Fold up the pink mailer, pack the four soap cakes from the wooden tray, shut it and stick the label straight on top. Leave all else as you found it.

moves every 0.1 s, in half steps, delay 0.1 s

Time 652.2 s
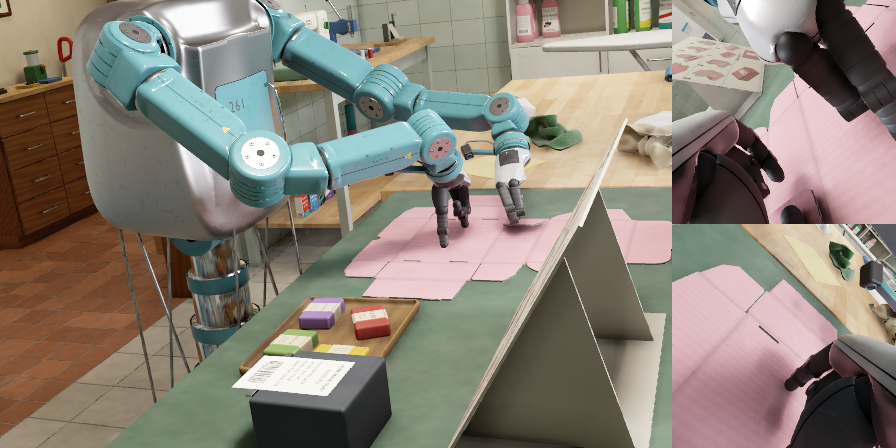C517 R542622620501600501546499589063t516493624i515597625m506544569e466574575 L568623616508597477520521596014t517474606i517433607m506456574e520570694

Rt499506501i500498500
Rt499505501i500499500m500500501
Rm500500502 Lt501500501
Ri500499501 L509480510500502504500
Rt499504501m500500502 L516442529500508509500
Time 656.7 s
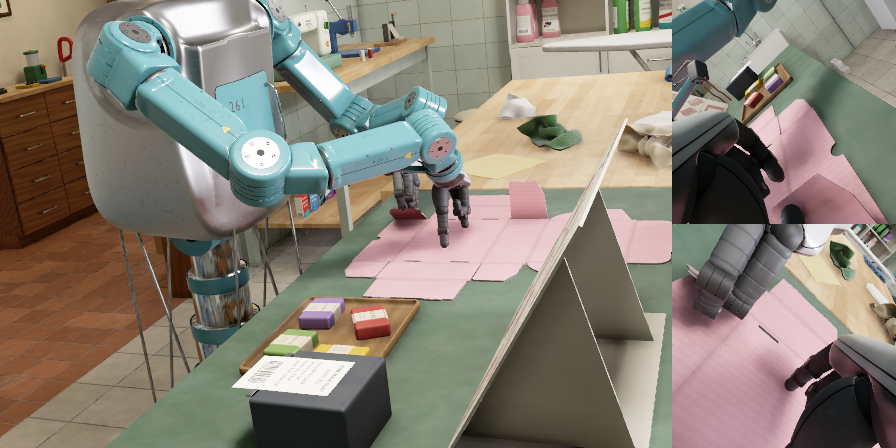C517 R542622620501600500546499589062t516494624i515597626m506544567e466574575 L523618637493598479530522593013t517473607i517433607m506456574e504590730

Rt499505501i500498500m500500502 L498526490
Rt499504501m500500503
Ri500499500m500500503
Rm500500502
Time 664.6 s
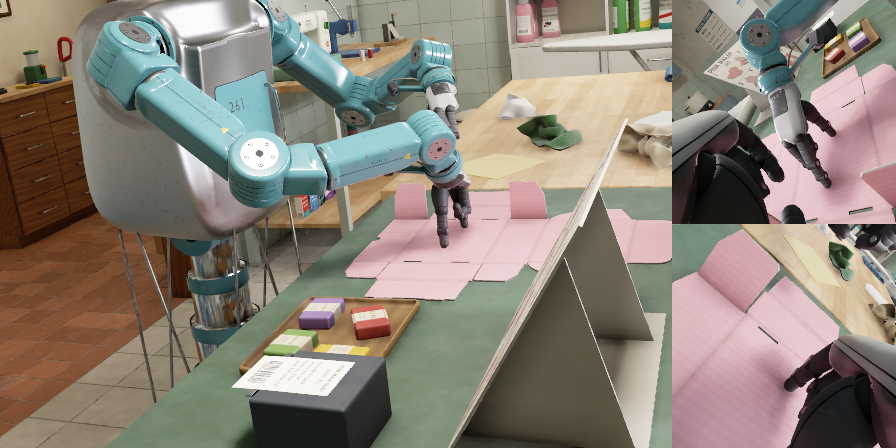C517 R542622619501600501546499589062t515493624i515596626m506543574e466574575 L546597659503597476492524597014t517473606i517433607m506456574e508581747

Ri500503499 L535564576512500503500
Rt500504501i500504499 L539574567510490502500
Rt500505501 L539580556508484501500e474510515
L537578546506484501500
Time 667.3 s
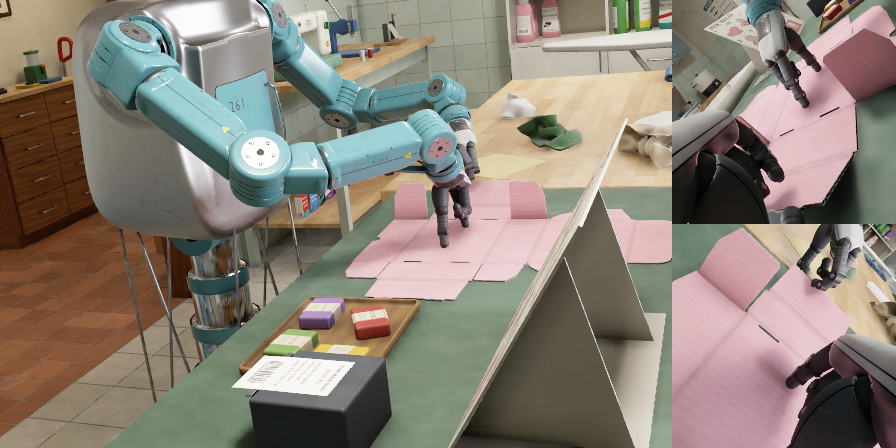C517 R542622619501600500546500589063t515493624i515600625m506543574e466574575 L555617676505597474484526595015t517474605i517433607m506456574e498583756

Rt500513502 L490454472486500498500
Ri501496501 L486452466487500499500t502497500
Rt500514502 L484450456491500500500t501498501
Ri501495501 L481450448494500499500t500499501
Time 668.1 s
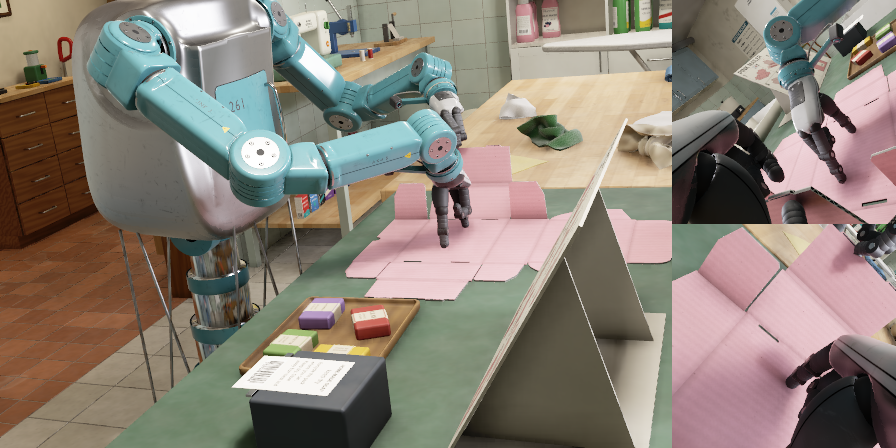C517 R542622619501600500546500589063t515494624i515600625m506543574e466574575 L548597658507592462484538591012t519471606i517433607m506456574e501584751

L472486425504500502500t499501501
Ri500493502 L474498428508500501500e516516433
Rt500516502 L483502445506500501500t499501501
Ri501492502 L493502471
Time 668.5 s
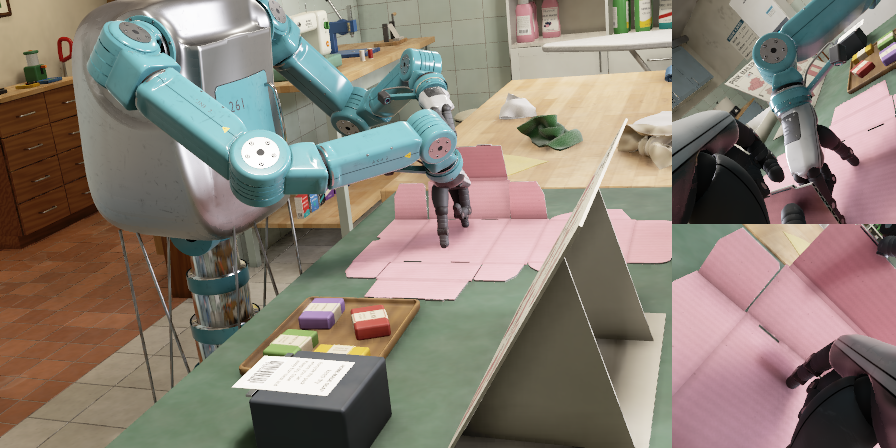C517 R542622619501600500546500589063t515494624i515600625m506543574e466574575 L542593643506593465484535592013t517473607i517433607m506456574e505587739

R498516499 L501486494t500501500
R498498499 L504460500
R498490499t500515502i501492502 L503454499
R498492499t500508501 L500472500
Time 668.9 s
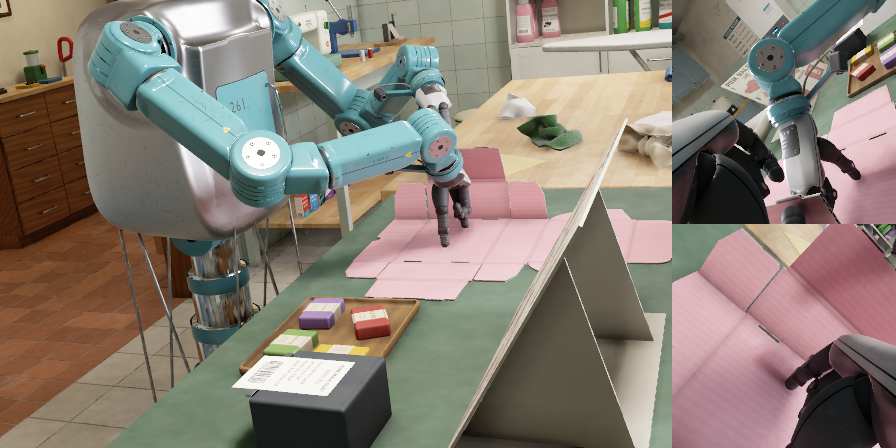C517 R542622619500600499546500589054t515501625i515597626m506543574e466574574 L541590640506594466484534592014t517474607i517433607m506456574e508586735

R500494500t500493499i500503499
Rt500488499i499505499
Rt500488499i499506499
R500496500t500497499i499500499 Lt500503499i500497500
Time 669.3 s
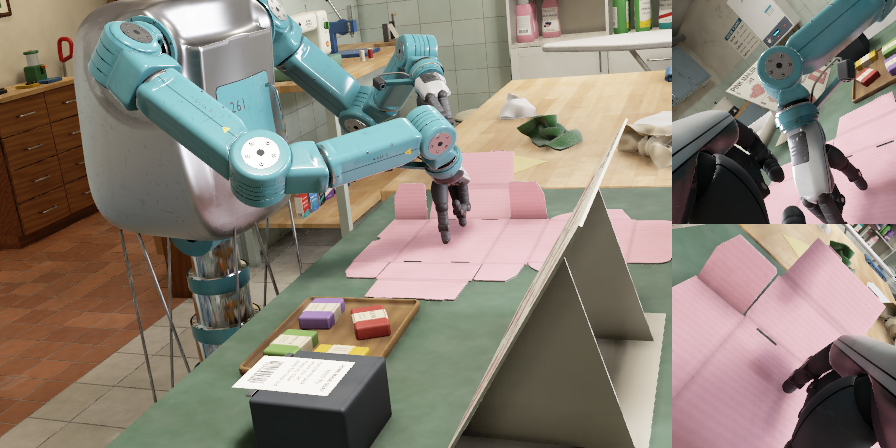C517 R541621619500600500546500589052t515503626i516595626m506543574e466574574 L541586640506594466484535592014t517474607i517433607m506456574e509585734

R500472500t500506499i500492499 Lt499508501i499492500
R500450496t500509496i500490496 Lt498510503i498487504
R499458478502502501500t500509491i500490490 Lt497514511i498483513
R496480459503504499500t501511484i501488483 L500504496502502501500t499515515i499485517
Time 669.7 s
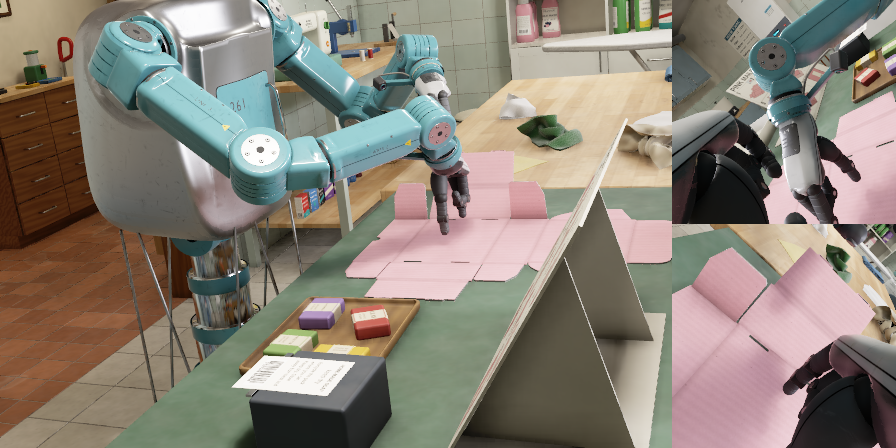C517 R541615619500600500546500589048t515503624i515590625m506543574e466572573 L541586640506594466484535592025t516481608i517425608m506456574e509585734

R494492449503504499500t501509485i501490486 L500520476509512500500t500519514i500484513
R495496446503504499500t501511490i501490492 L498538454518522499500t501515508i500491506
R497496446503504499500t501512496i501490498 L499546443520526498500t502509503i500494501
R497496446503504499500i501494499 L499546443520528498500t500503500
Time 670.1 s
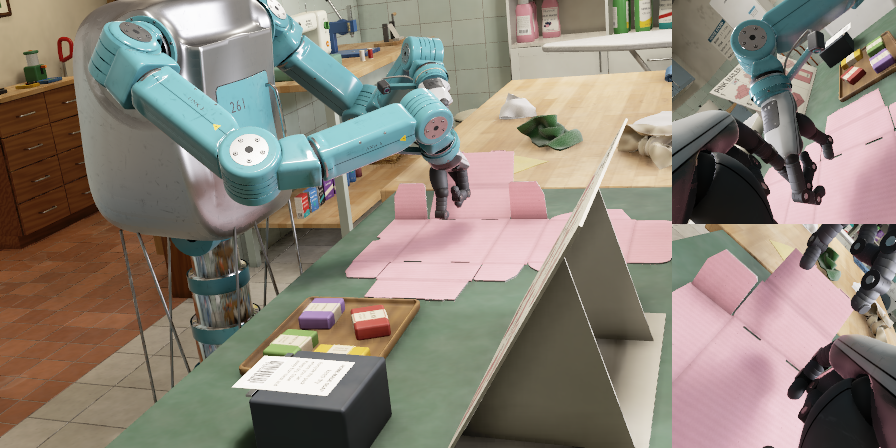C517 R541612609501600502549498587028t516516608i516576608m506543574e463571567 L541590635504596472492528595056t515502624i515404626m506456574e512584729

R494494447503504499500t500503499i501495499 L496546444520528498500
R496494448503504499500i500498500 L496546444520526498500
R499498447502504496500 L496548444520526498500
R501500446502504496500t500502500 L497548446520526500500
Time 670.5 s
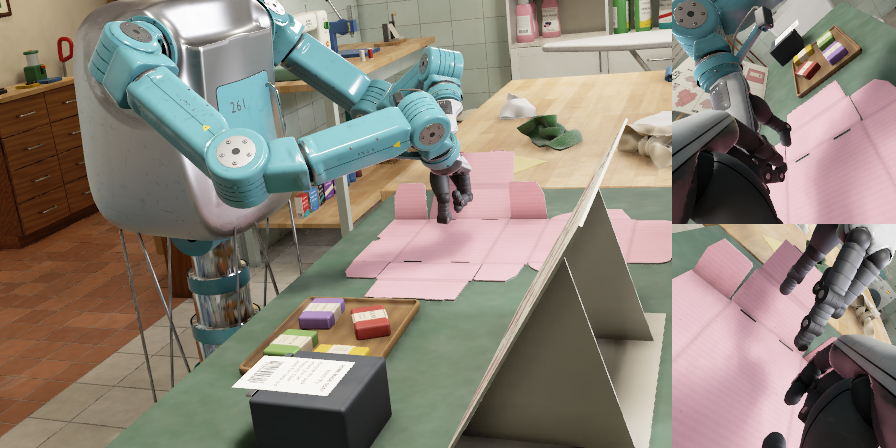C517 R540610598502600504551496586017t517524606i517568607m506543574e460570563 L540600624500599486512513598060t515504625i515402626m506456574e517580714

R505502448501504494500t500500499i500498500 L498546455516522498500
R510504448501504494500t501503499i501495498m500500498 L499546467512516498500
R511508448499504493500t501500500i500499500m500500501 L500546480507510499500
R514508452500504491500t500503500i500498499m500500499 L500544491
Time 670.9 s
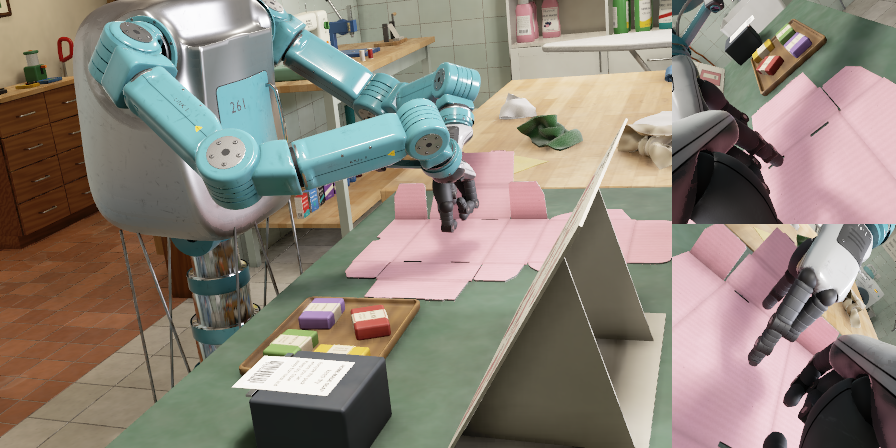C517 R541611587506600505554493584015t517525606i517566608m506543574e457569560 L540611614500600499528501596060t515505624i515402626m506456574e518575700

R514508452498502490500t500501501i500503501m500500501 L499540497
R515508450498502490500 L500534500
R515508450498504490500 L500528500
R515508450500504491500 L500524500
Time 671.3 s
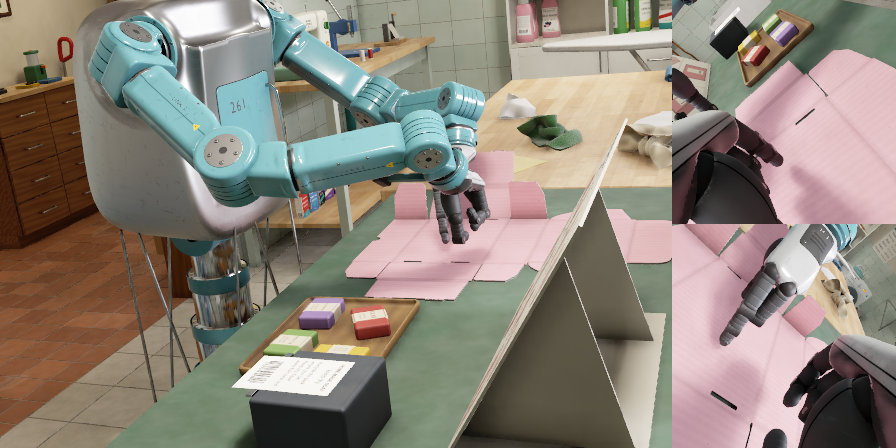C517 R544613576513599503555490583013t517527606i518567608m506543574e458568559 L539619613500600500529500596060t515505624i515402626m506456574e516576698

R512510451500502491500 L500522500
R513510455500502491500 L500522500
R512506481 L504518511i500499500
R512502507 L508518521
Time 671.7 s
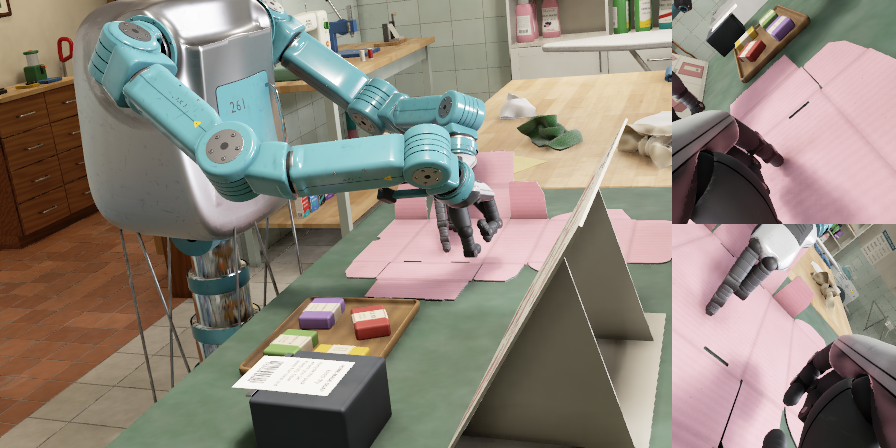C517 R547614566520598503556486582014t517526607i518568608m506543574e459566559 L540622613500600499529501596061t516506624i515403626m506456574e516577697

R514502523498500499500 L513518532
R515500531e505500504 L516520539t499502500
R515500535 L518520545i500501500
R516500533 L518520545t498506499
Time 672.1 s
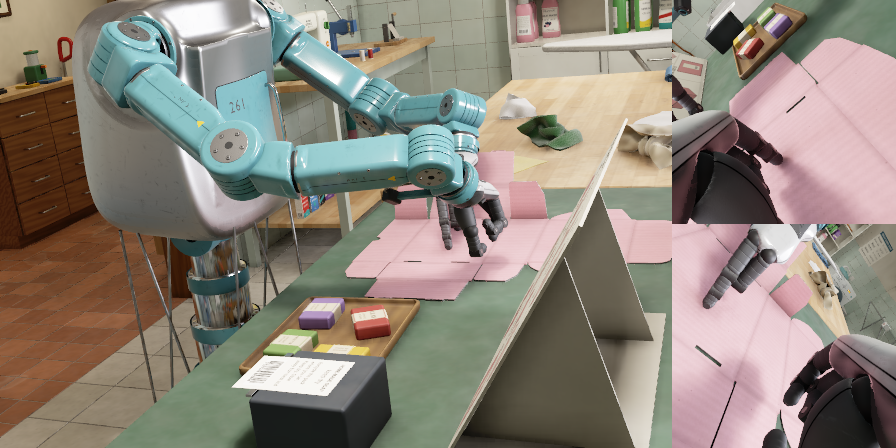C517 R550615569521598503556486582014t517526607i518568608m506543574e461567561 L541622617501600500529499596057t516500625i515400625m506456574e516577700

R513502530 L517520540t498508498
R512500523 L514522534t498509498i500501499
R507500514 L509524526t498509498
L504528517i500502500
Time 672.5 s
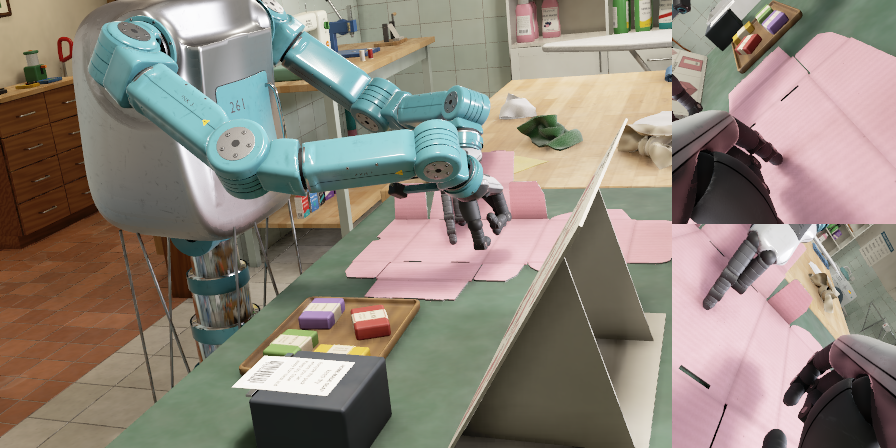C517 R552614575521598503556486582014t517526607i518568608m506543574e462567563 L544622623501600501529499596059t516502625i515400625m506456574e517578705

L503528512t498507499
Li500502501
hold
R503502499
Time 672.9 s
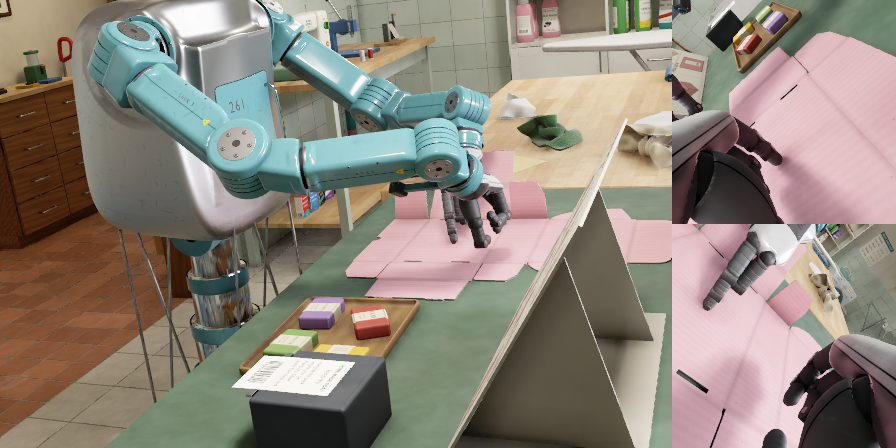C517 R552614576521598503556486582014t517526607i518568608m506543574e462567563 L544622623501600500529500596063t515506625i515401625m506456574e517578706

hold
Lt500503498
Lt500502498i501503501
R504502500
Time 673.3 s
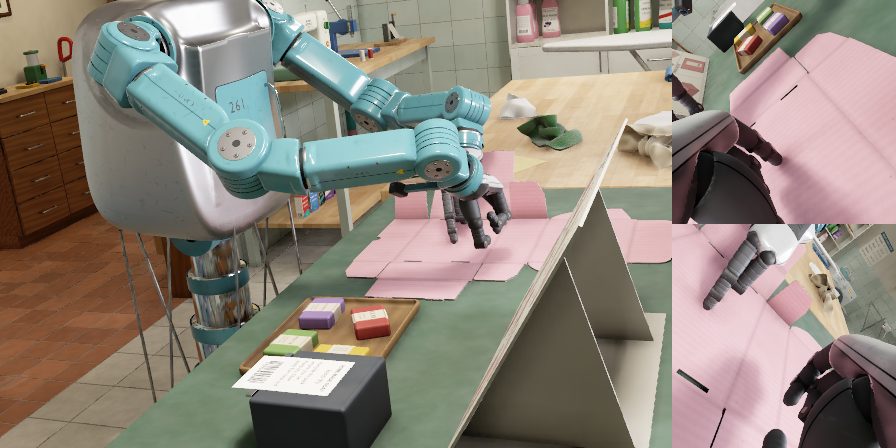C517 R552614576521598503556486582014t517526607i518568608m506543574e462567563 L544622623500600499529501596064t514508624i515401625m506456574e517578706

R505504498 Lt500500499
hold
Lt500498501
R502500501 Lt500497501
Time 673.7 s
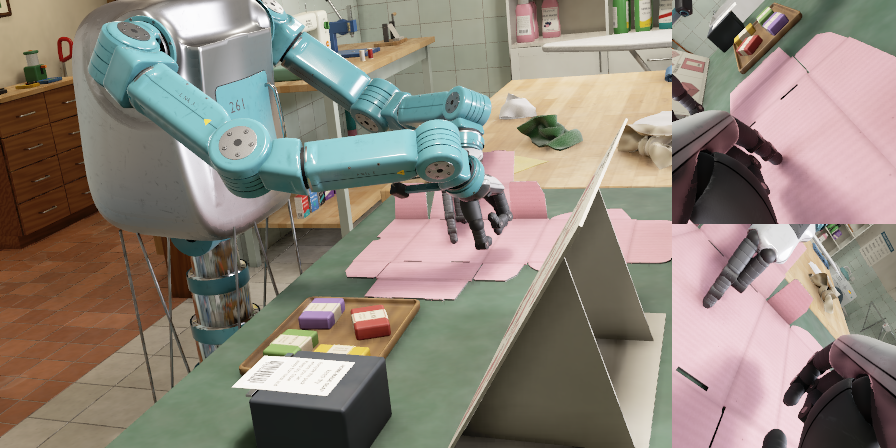C517 R553615576521598503556486582014t517526607i518568608m506543574e463567563 L544622624500600499529501596065t515508622i515400625m506456574e517578706

Li500505502
R496508485 L502516510t500497501
R486516457 L500498509
R479526443 L501490507t501498501i500506501
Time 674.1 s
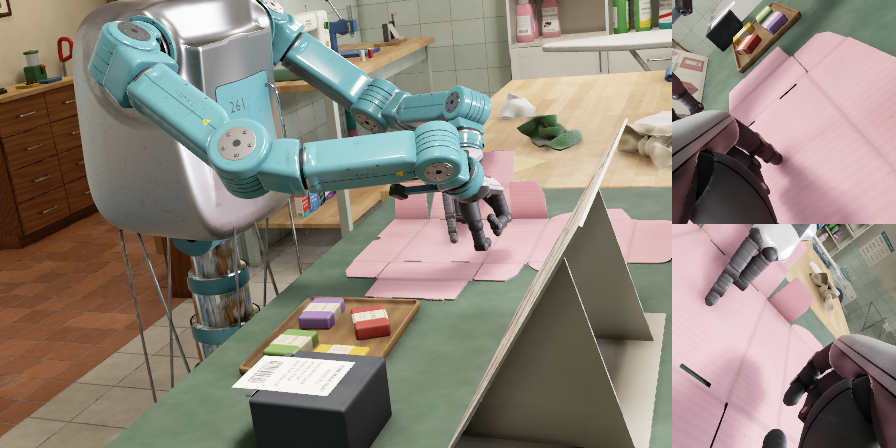C517 R552615574521598502556486582014t517526607i518568608m506543574e462567563 L544622624500600500529500596062t514506623i515400626m506456574e517578706

R478532449 L500490504t501499501
R484540467 Li500500499
R494542484 Li500496499
R499536497
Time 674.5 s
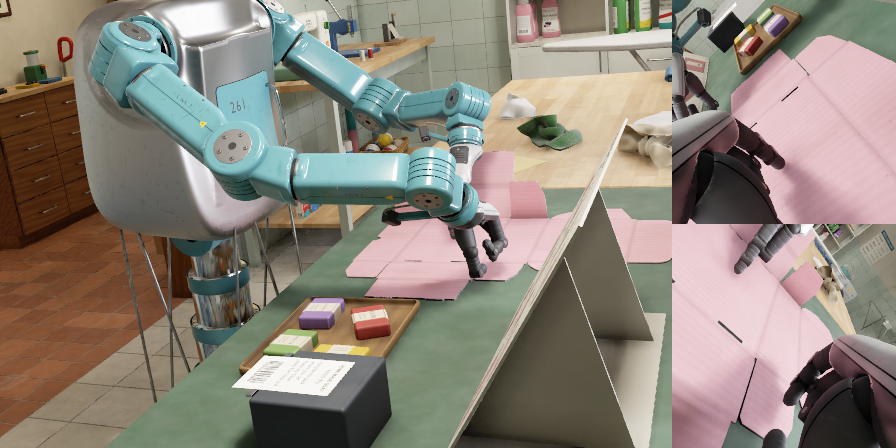C517 R548623565521598503556486582014t517526607i518568608m506543574e461567562 L544621625500600500529500596059t515505625i515405626m506456574e517578707

R502522505
R504510511
R506504516
R508504521
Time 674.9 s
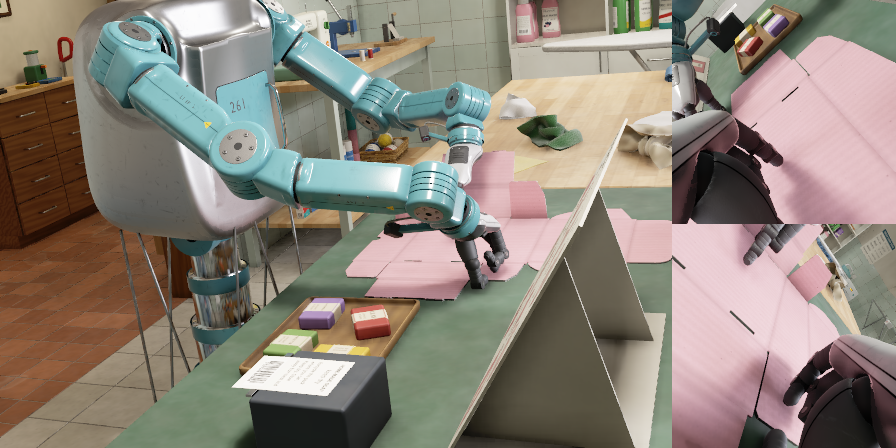C517 R549626566521598503556486582014t517527606i518568608m506543574e463568564 L544621625500600500529500596060t515504625i515402626m506456574e517578707

R509504524
R509504524
R508504523
R508504523
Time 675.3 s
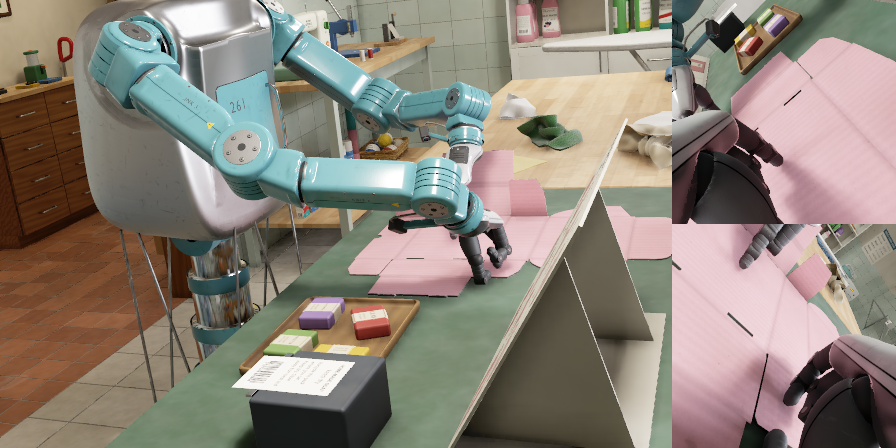C517 R551626570521598502556486582014t517527606i518568608m506543574e463568565 L544621625500600500529500596060t515504625i515402626m506456574e517578707

R509504524
R508504521
R507504518t501499501
R504504515
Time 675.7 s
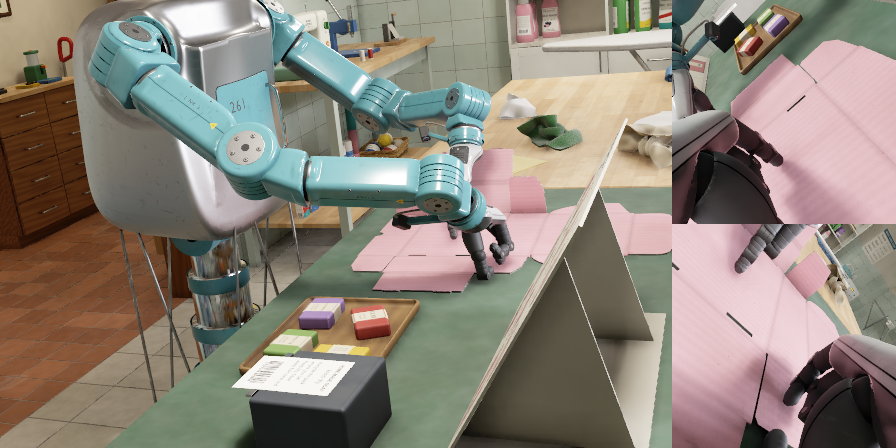C517 R552626574521598502556486582014t517527606i518568608m506543574e464569567 L544621625500600500529500596060t515504625i515402626m506456574e517578707

hold
hold
hold
R498506499500498500500 L500510500
R496506498500496500500 L500522500
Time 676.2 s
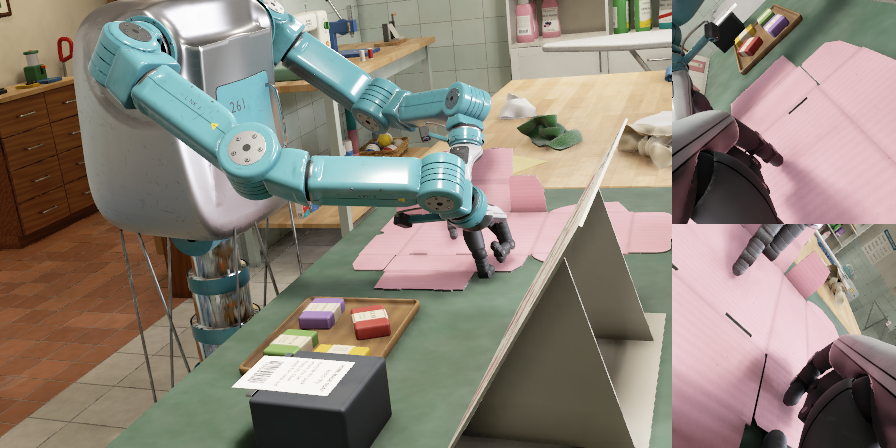C517 R553626575521598502556486582014t517526606i518568608m506543574e465569567 L544621625500600500529500596060t515504625i515402626m506456574e517578707

L500526500
R498506499502498501500 L502528501
R501506498 Lt499499500i500499499
R503506499 Lt499498500i500498499
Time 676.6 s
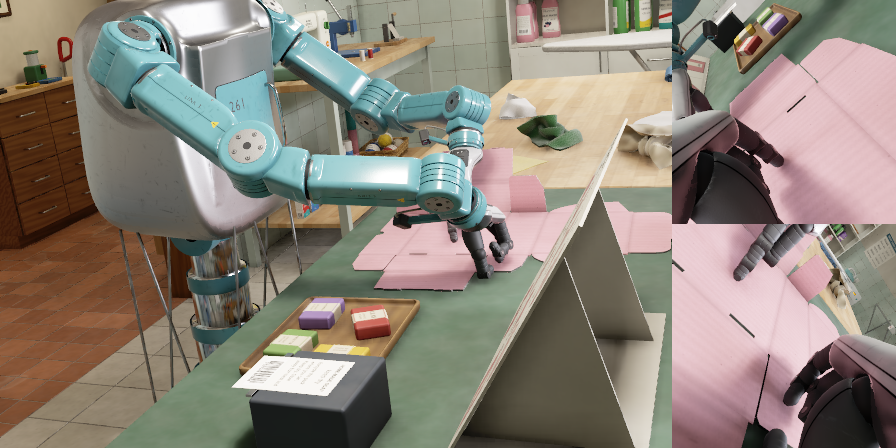C517 R552626575521598503554486583014t517527606i518568608m506543574e465569568 L544622624500600499529501596062t516507624i515403626m506456574e517578707

R506506507 Lt499497500
R509506515 Li499497500
R507506514 Lt498496501
R506506511 L500528504t498495501i499496499
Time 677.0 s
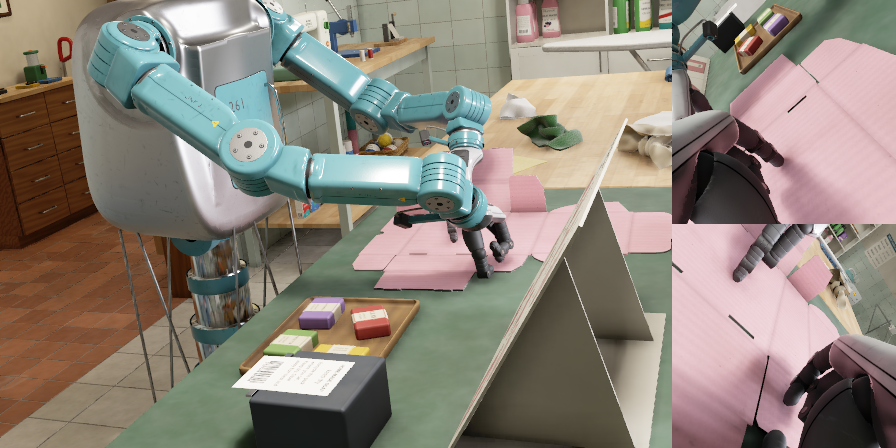C517 R552626576521598503554486583015t517525607i518568608m506543574e466568568 L544622624500600499529501596063t516507624i516403626m506456574e517578706

R505500509503500499500
R505492509505500498500 L502528505t498493502
R505486509511500494500t501502499
R507480509515500491500t501503498 Lt498492502
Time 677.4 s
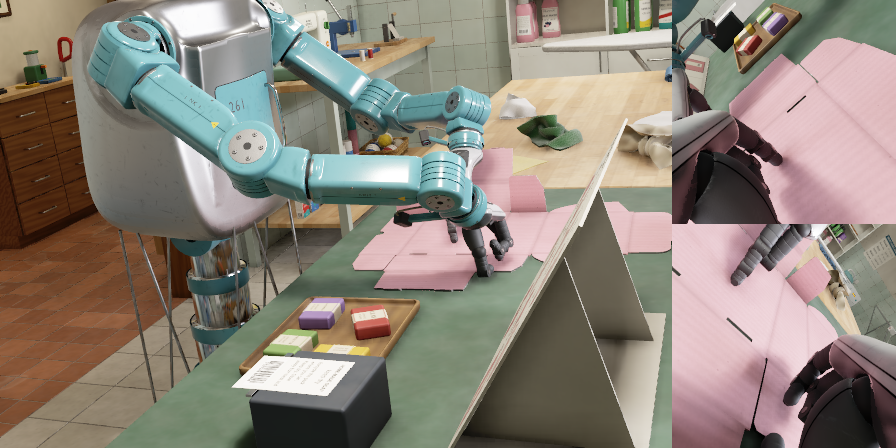C517 R553625576521598504554485583017t517524608i518568608m506543574e465569568 L544622624500600499529501596064t516508624i515401625m506456574e517578706

R506476511516500489500t501504497 Lt497492501
R507470514517500490500t502505497
R511466520517500490500t502506497 Lt497492501i500499500
R513464530515500491500t502507497 Lt497491501
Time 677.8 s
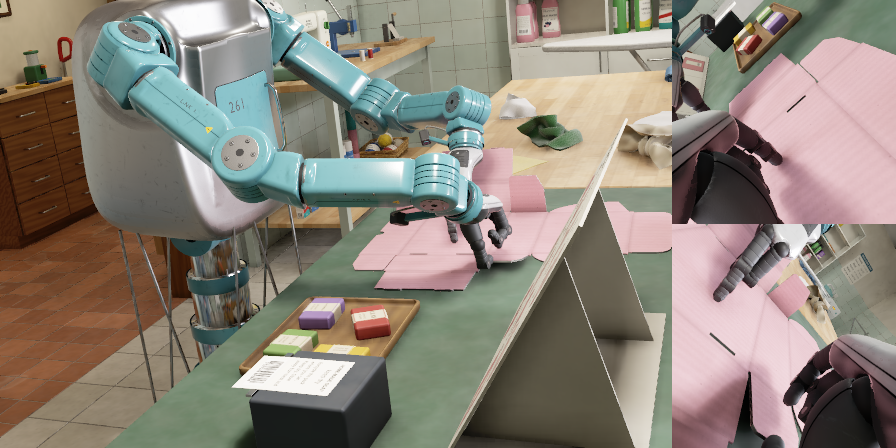C517 R553620577528595513552473581017t516523608i518568608m506543574e463570566 L544622624500600499529500596063t516507624i515401625m506456574e517578706

R517464540512500492500t502507497e494504498
R520470550511500496500t502507497 Lt497490501
R525480559504500500500
R527490564499500502500t502502501 Li501500500
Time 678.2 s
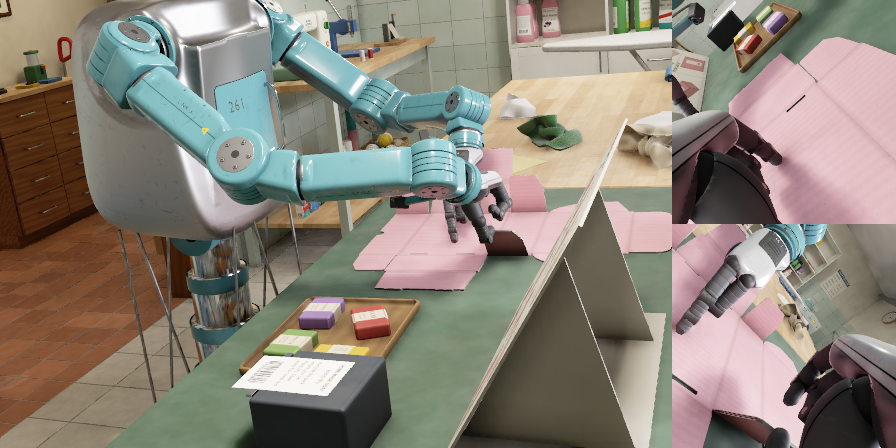C517 R556611583533592521551464578012t517528603i518568608m506543574e462570566 L544622624500600500529500596063t516507624i515400625m506456574e517578706

R526506566494500504500 Lt496490502
R525520563491500507500t501497504 Lt496490502i500502501
R526530557488500508500t500496504 Lt496489502
R523536547485500509500t500496504
